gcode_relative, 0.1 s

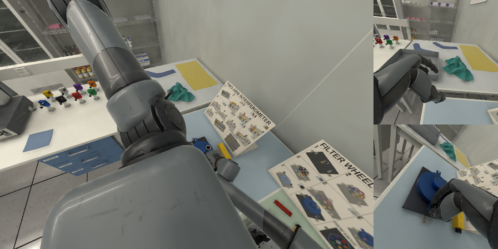R 305 252 57, -1 0 -100, 21 98 -1, 12, tips 16 33 123, 25 60 124, 6 62 124, -13 41 57. L 217 646 225, 61 22 -76, 34 -94 -1, 37, tips 17 -9 124, 27 -83 125, 6 -44 75, -13 -40 66. Base. Head 66 53. Camera 80 68 759, 25 55 -79, 91 -41 0

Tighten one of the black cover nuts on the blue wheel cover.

T1 G91 G1 X1.0 Y0.1 Z0.0 A0.1 B-0.3 C-3.2 S0.0
T1 M100 (thumb) 0.2 1.2 -0.6
T1 M100 (index) 0.0 -1.3 -0.5
T1 M100 (middle) 0.0 -1.4 -0.1
T2 G91 G1 X0.0 Y0.0 Z0.0 A0.0 B0.0 C0.0 S37.6
